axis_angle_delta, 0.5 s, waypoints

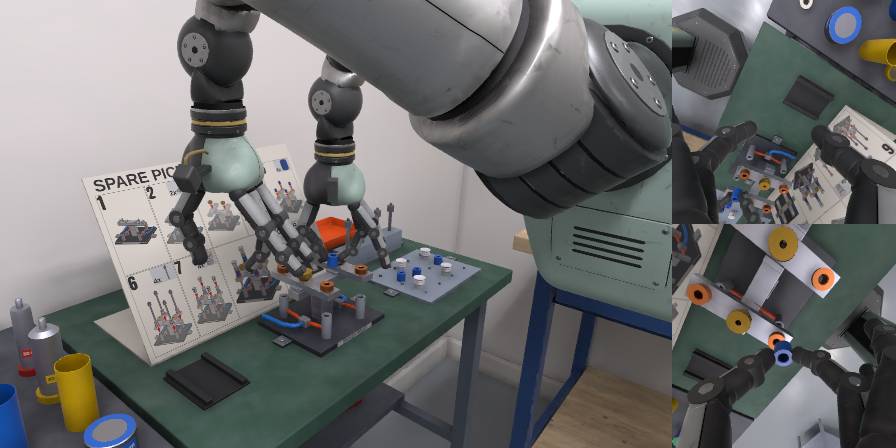R 441 57 156, 0 -1 -100, -78 -63 0, 12, tips 0 -16 144, 23 78 145, 0 14 146, -23 80 144. L 423 273 223, 1 0 -100, 90 44 1, 50, tips 0 35 145, 23 -99 133, 0 -33 147, -23 -96 135. Base. Camera -47 613 463, 62 -71 -33, -75 -66 2

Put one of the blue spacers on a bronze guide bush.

right position: 0.0 1.1 -0.8; rotation: 0.92 -0.38 -0.11 0.4; gripper: 0.0; thumb: 0.0 0.7 -0.2; index: 0.0 0.0 0.0; middle: 0.0 -1.0 -0.4; ring: 0.0 -0.2 0.1
left position: 0.0 -0.1 0.0; gripper: 5.0; thumb: 0.0 0.0 0.0; index: 0.0 -0.5 -0.5; middle: 0.0 -0.1 0.0; ring: 0.0 -0.4 -0.4
base: 0.0 0.0 0.0
